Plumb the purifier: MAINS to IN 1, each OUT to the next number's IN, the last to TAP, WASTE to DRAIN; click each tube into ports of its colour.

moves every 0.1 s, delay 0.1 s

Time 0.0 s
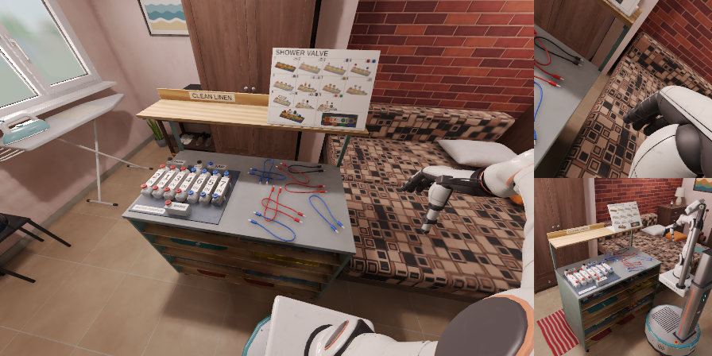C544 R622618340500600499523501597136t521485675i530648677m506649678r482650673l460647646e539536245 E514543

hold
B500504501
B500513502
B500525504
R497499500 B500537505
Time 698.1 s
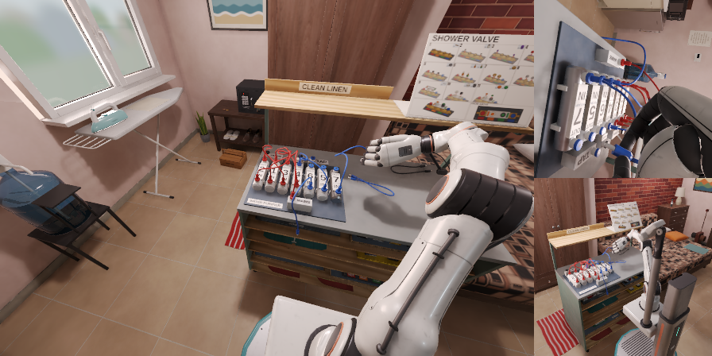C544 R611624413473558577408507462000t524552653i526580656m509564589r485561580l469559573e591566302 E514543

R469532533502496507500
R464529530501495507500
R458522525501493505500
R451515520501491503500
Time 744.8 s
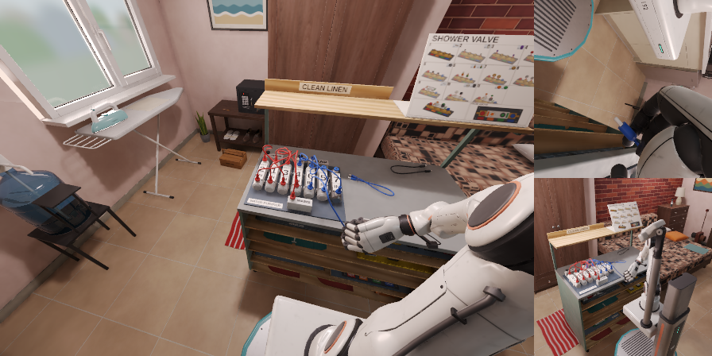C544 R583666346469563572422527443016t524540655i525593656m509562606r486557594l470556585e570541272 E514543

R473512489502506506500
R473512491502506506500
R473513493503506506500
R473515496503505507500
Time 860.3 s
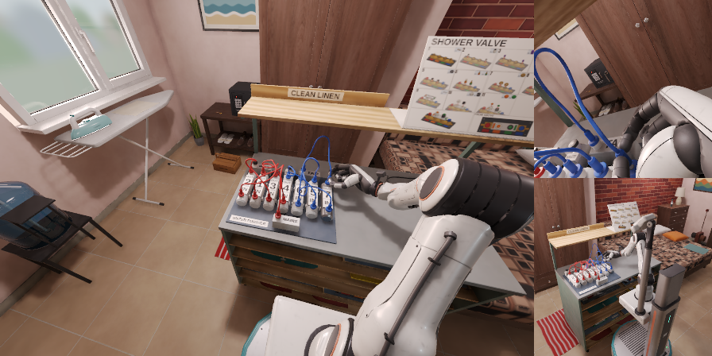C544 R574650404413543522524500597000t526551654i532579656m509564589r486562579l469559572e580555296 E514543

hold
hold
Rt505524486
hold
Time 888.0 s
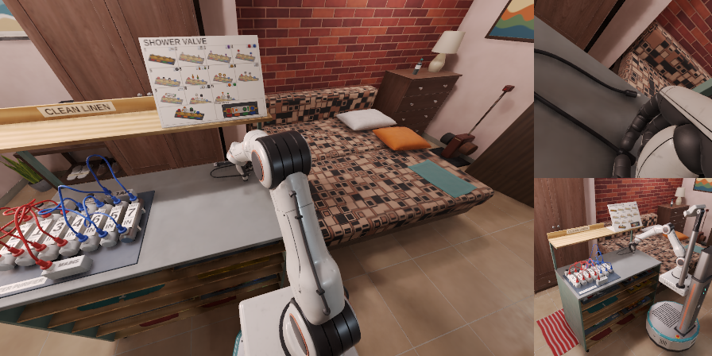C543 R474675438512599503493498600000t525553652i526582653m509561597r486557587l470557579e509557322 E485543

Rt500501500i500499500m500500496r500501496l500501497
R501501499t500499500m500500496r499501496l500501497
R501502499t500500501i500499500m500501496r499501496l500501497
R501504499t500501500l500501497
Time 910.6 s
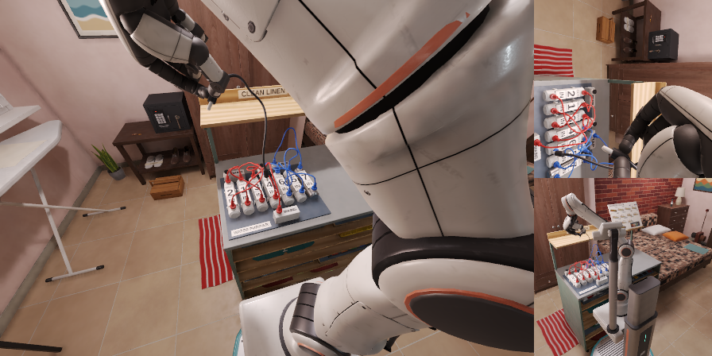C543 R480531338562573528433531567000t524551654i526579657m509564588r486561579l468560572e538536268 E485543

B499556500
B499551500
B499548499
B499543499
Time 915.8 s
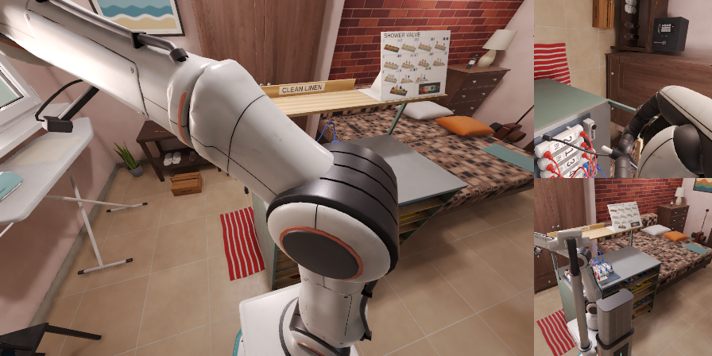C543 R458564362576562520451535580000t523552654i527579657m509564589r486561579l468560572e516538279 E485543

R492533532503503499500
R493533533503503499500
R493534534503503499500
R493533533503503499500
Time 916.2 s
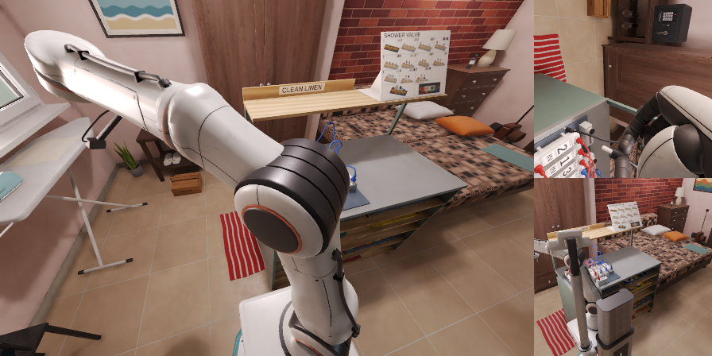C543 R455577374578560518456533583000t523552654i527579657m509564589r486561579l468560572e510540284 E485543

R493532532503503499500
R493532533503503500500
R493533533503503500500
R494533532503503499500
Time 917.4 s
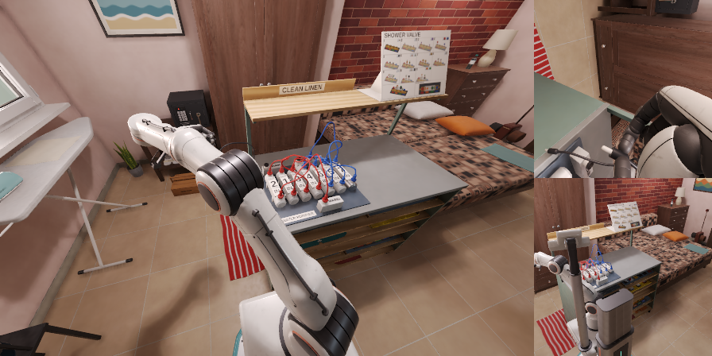C543 R450623417584553510472528592000t523552655i527579657m509564589r486561579l468560572e484564313 E485543

R504523523502501499500
R503517518502501499500t507525486
R502513514
R502510510
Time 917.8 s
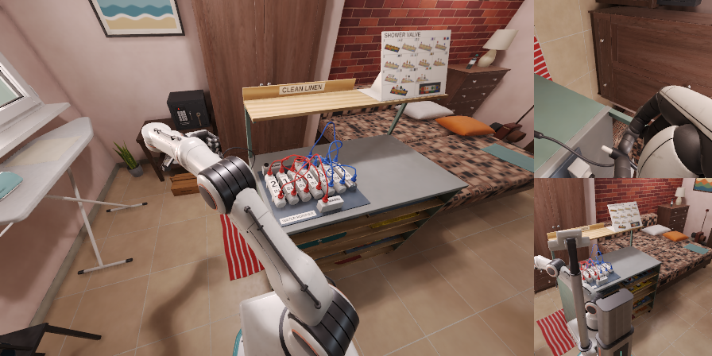C543 R451632426586551509474527593000t525552655i527579657m509564589r486561579l468560572e481572319 E485543

R502505505501500500500t506523487i504479486
Rt504519490i503482489m500501499l501500500
Rt503515492i502487492m500501498r499501498l500501499
Rt502512494i502490495
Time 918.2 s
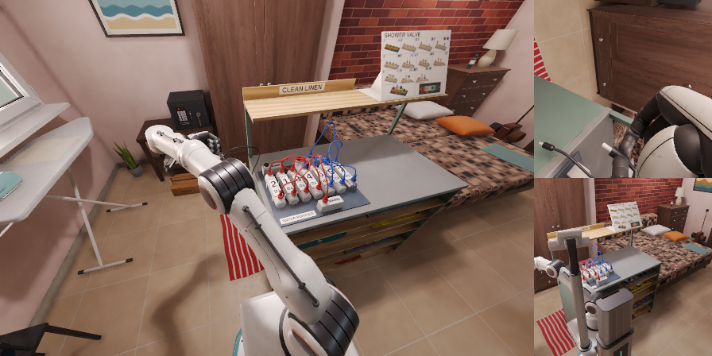C543 R451634427586551509474526593000t526551655i526578656m509565588r486562579l468560571e481573320 E485543

Rm500499500r500500499
Rr500500501l501499501
R502498499
hold
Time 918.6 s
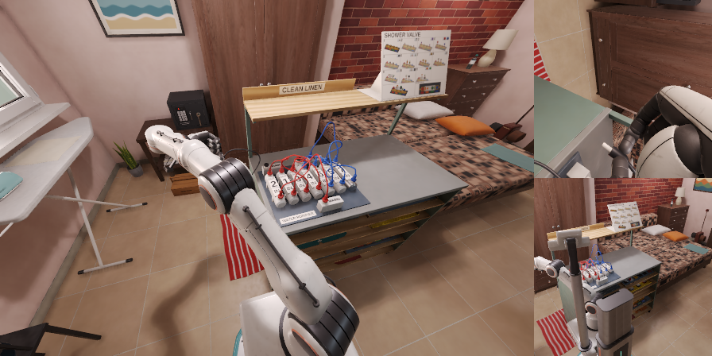C543 R451634427586551510474526593000t527551655i526578657m509564588r486562578l468560571e481573320 E485543

hold
R501498499
hold
hold
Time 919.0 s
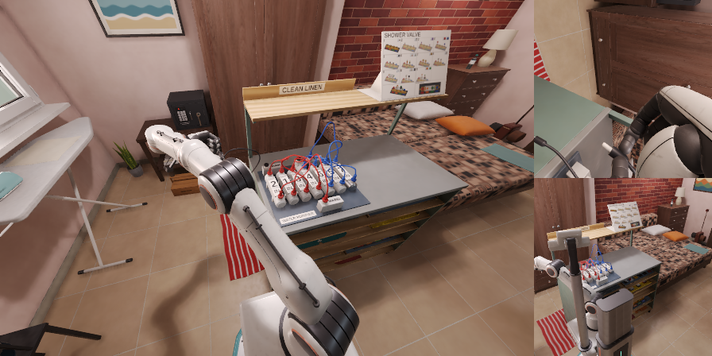C543 R451633427586551510474526593000t527551655i526578657m509564588r485562579l468560572e481573320 E485543

hold
hold
hold
hold
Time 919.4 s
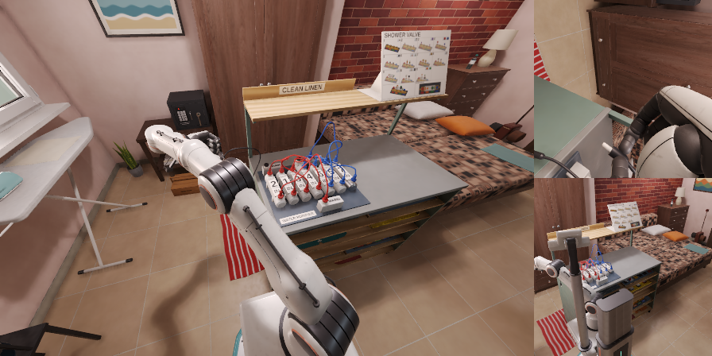C543 R451633427586551510474526593000t527551655i526578657m509564588r485562579l468560572e481573320 E485543

hold
hold
hold
hold
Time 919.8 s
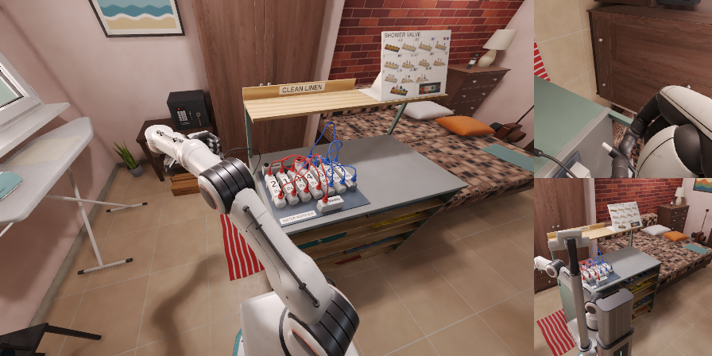C543 R451633427586551510474526593000t527551655i526578657m509564588r485562579l468560572e481573320 E485543

hold
hold
hold
hold
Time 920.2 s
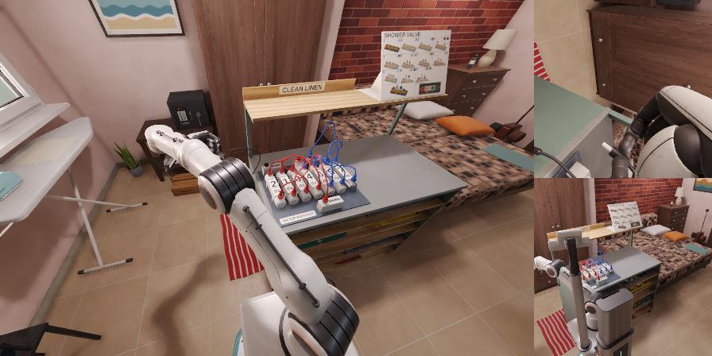C543 R451633427586551510474526593000t527551655i526578657m509564588r485562579l468560572e481573320 E485543

hold
Rt501513493m500500501r500499500
hold
hold
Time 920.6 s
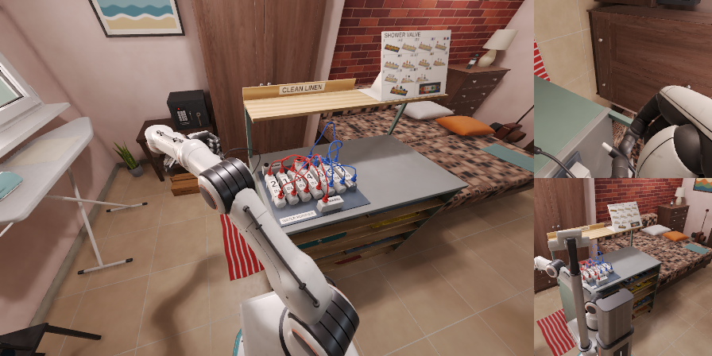C543 R451633427586551510474526593000t526551655i526578657m509564588r486561579l468560572e481573320 E485543

hold
hold
hold
hold
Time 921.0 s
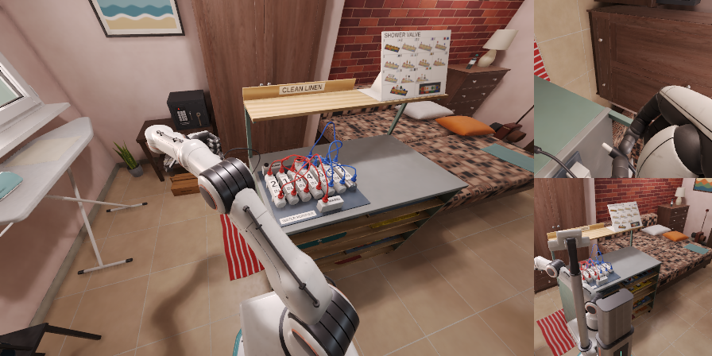C543 R451633427586551510474526593000t526551655i526578657m509564589r486561579l468560572e481573320 E485543

hold
hold
hold
R501501500499497498500
R501503500498493496500
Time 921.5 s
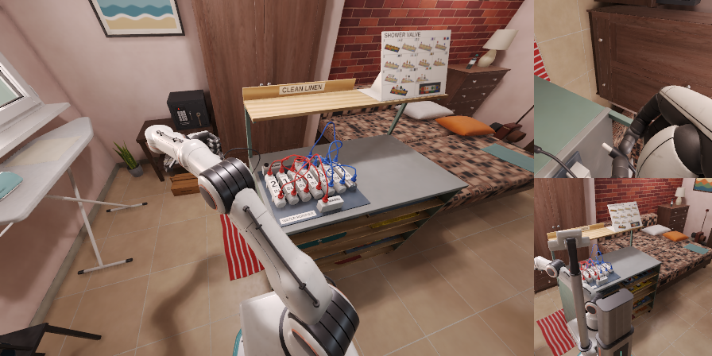C543 R451633427586550511473527592000t526551655i526578657m509564589r486561579l468560572e481573320 E485543

R502505500497491495500
R502505501496491495500t501516491i503488493
R502505501496490495500t501513493i502490495
R502504501497490495500t501514492i502489494
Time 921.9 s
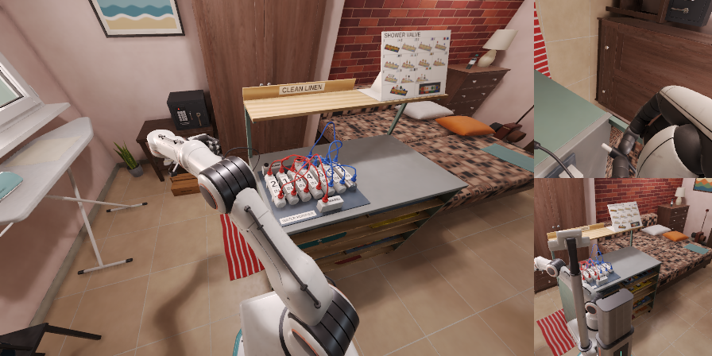C543 R451636429588544520463535586000t525551655i528578657m509564589r486561579l468560572e482570319 E485543

R502503500497490495500t502516491i501486492
R502504501496490495500t502519489i502484490
R503504501496491495500t502516491i502486492r500501500
R505505502497492496500t502519490i503484491
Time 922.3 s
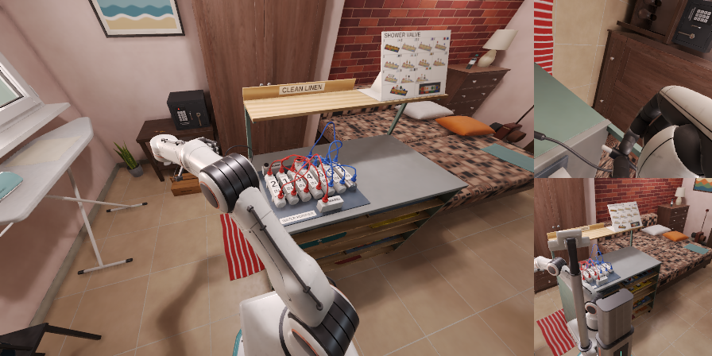C543 R452638430587538531454543578000t525551655i526578657m509564589r486561579l468560572e484568317 E485543

R510506503499495497500t503521488i504482489
R516507505500500498500t503524486i504479487
R520508506501503499500t503520489i504483490m500501499r500500499
R523508506502505499500t503516491i503487492m500501498r499501498l500501499
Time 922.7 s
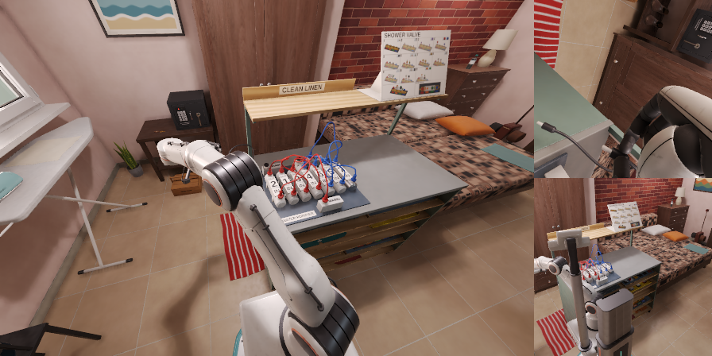C543 R457641432588535532454545577000t525551655i526578657m509564588r486562579l468560572e486567318 E485543

R523506506502506500500t502512493i502490494
R522505505502506501500t502515492i502488493m500499500r500500499l501500500
R521502505502507501500t503517490i503485491r500499501
R521500504502509502500t503520489i504483490m500500502
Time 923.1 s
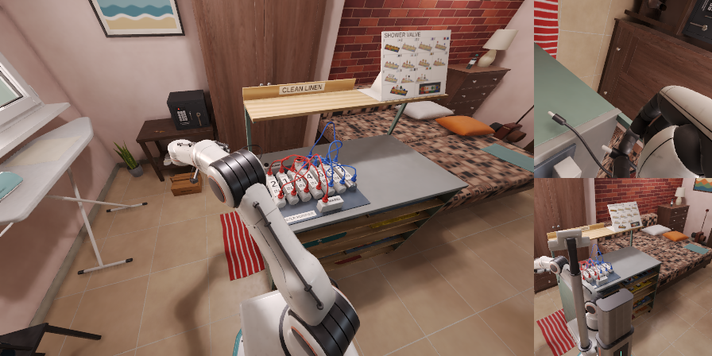C543 R466644434590535526460543581000t525551655i526579657m509564587r486562578l468560571e487567320 E485543

R518499503503509503500t503522487i504480488
R517499502503508502500t504525485i505478486m500500501
R514498502502506501500t504526485i505477485
R511498502501504501500
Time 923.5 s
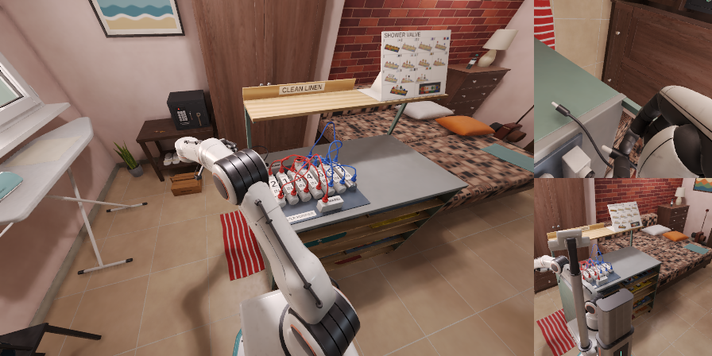C543 R474644435592537515470538587000t525551655i526579657m509564589r486561579l468560571e489569323 E485543

Rt503522487i504480488m500500499
R503499499500501500500t503518490i503484491m500501497r500501498l500501499
Rt502514492i502488493
Rt502512493i502490494m500500499r500501499
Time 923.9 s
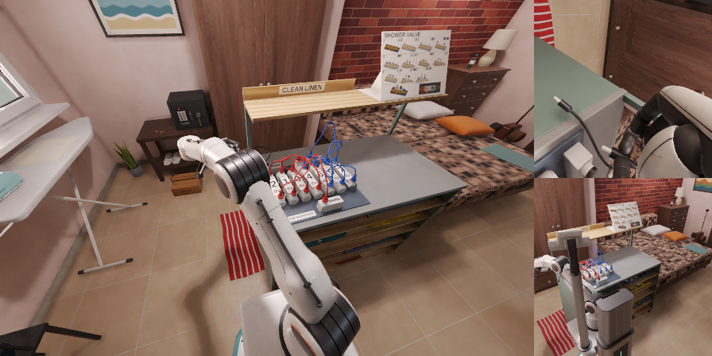C543 R475644435592538513472538588000t525551655i526579657m509565586r486562578l468561571e489569324 E485543

Rm500500501l501499501
hold
Ri501490495m500500502r500499501
hold
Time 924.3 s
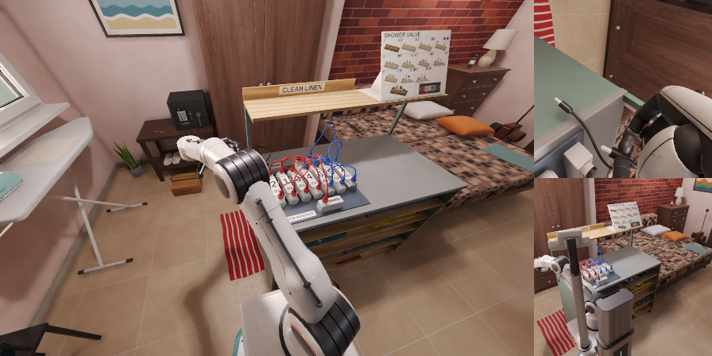C543 R475644435592537513472538588000t525551654i527579657m509565587r486562578l468560571e489569324 E485543

hold
R509499501503502500500
R516498503505504501500
R521498504506505501500
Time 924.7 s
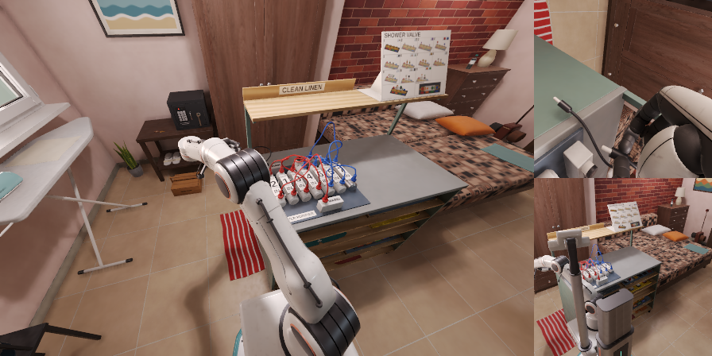C543 R478644436592537512474535590000t525551654i527579657m509565588r486561579l468560572e490568324 E485543

R521498504507505500500t502512494
R522499503508506500500t502513493i501488494
R523498504508506500500t502512494i501490495
R523498504507506500500t502515492i502487493l501500501
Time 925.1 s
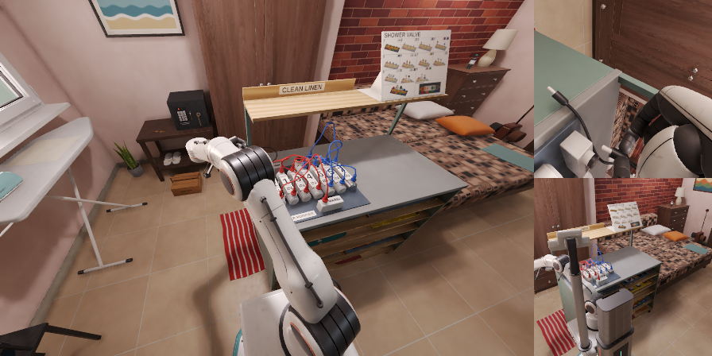C543 R486643438592537509481525595000t525551654i526579657m509565588r486561579l468560572e492568324 E485543

R522498504507506500500l501500500
R520499503509505500500t502512494i502490495
R520500502510504499500
R518499502510504499500t502513493i502488494
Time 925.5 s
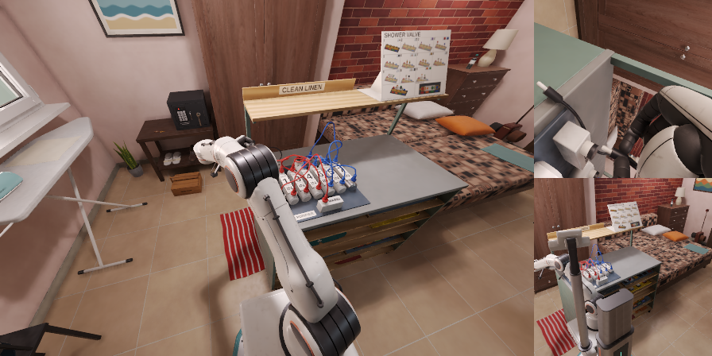C543 R495643439593537506489513598000t525551654i526579657m509565588r486561579l469560572e494567326 E485543

R518500502510504499500t503516491i503486492
R517500502509504499500t503519490i503484491
R515500501508504498500t504521489i504481489
R511499501506503499500t504523487i505479487
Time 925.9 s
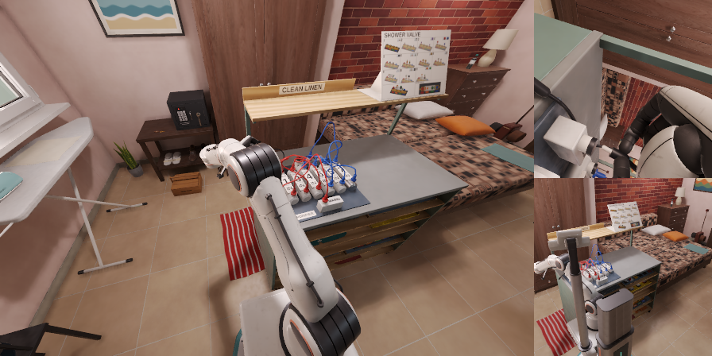C543 R503643441594535505495498600000t525551654i526579657m509565588r486561579l469560572e496567327 E485543

R509500500504502499500t504521488i504481489
Rt504523487i505479487
R502500499501500499500t504520489i504482490r499501499
Rt503516492i503486493m500500498r499501498l500501499
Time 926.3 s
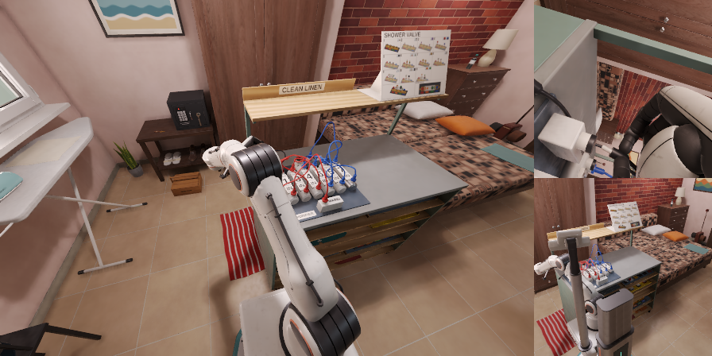C543 R505643441594534505497494600000t525551654i526579657m509565588r486561579l469560572e496568327 E485543

Rt502512494i502490495
Rm500500499r500500499
R502501500m500500501r500500501l501499501
R503503500
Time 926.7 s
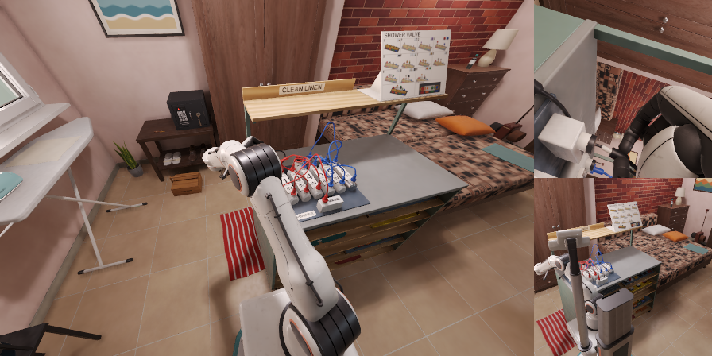C543 R505643441594534505497494600000t525551655i526579657m509565587r485562578l468561571e496568328 E485543

R504505499
R503505499
R502505499
R501504499
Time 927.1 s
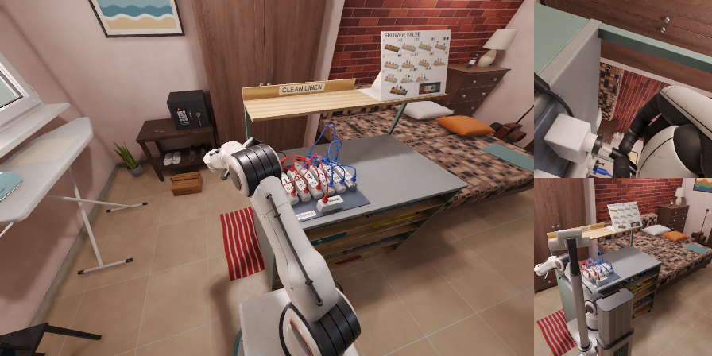C543 R505646441594534505497494600000t525551655i526579657m509565588r485562579l468560572e496569328 E485543

R501503499
R501503499
R502498499t503515492i503487493m500499501l501500501
Rt503516491i503486492
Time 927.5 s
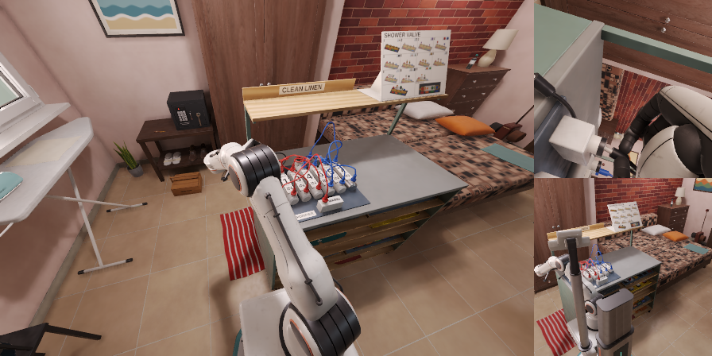C543 R505647441594534505497494600000t525551654i527579657m509564588r485562579l468560572e496569328 E485543

R502498500
hold
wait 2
Rt502513494i501489494
R500501499500501497500t502512494
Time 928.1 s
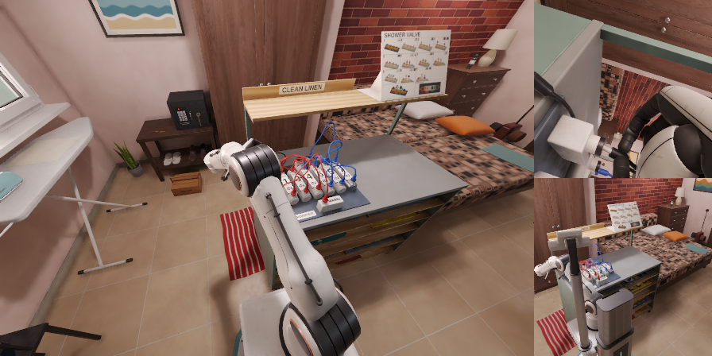C543 R505647441594534505497494600000t525551654i527579657m509564589r485562579l468560572e496569329 E485543

R499502499501501494500
R498503499501501492500t502514493i501488493
R498504498500500491500t503517491i502485491
R497504498500500490500t504519490i503483490
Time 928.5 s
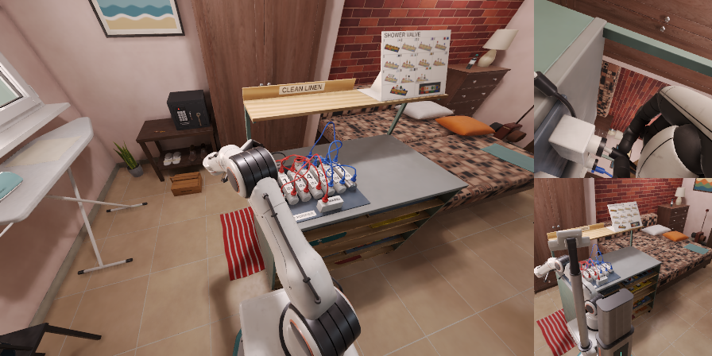C543 R505647441597526504497493600000t524551654i526579657m509564589r485562579l468560572e493574331 E485543

R502498499500500502500t504522488i504480488
Rt505523487i505479487
Rt504523487
Ri504479487
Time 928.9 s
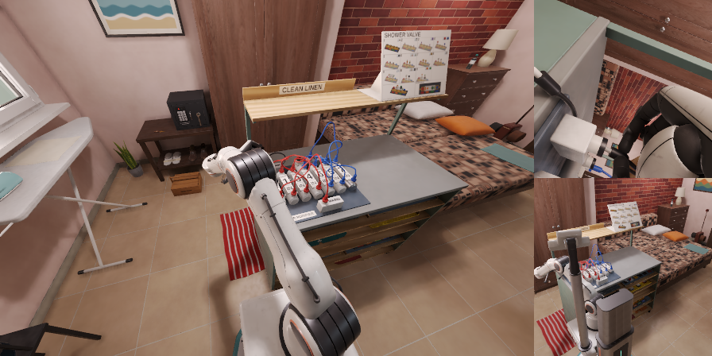C543 R504647441597526504497494600000t525551654i526579657m509564589r485562579l468560572e493573330 E485543

hold
hold
R500501500500500496500t504521489i504481489m500501499r500500499l500500499
R499502500500500492500t503517491i503485492m500501497r500501497l500501498
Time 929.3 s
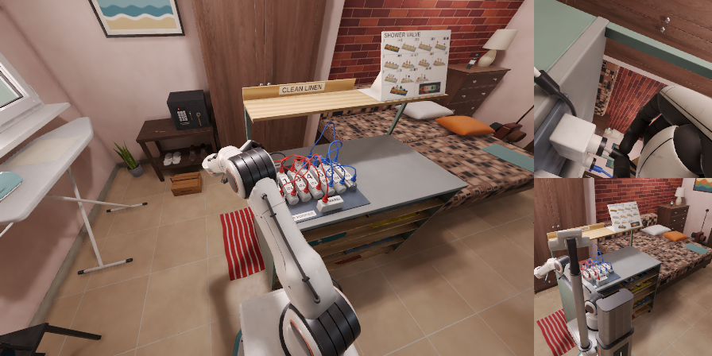C543 R505647441597525505497494600000t525551654i526579657m509564589r485562579l468560572e493574331 E485543

R498503499500500490500t503513493i502489494m500501498r500501498
R498504499500500490500t503516492i503486492m499500500l501500500
R499504499500500491500t504518490i504483490m500500502r500499501
R500504499500500493500t504521488i504481488
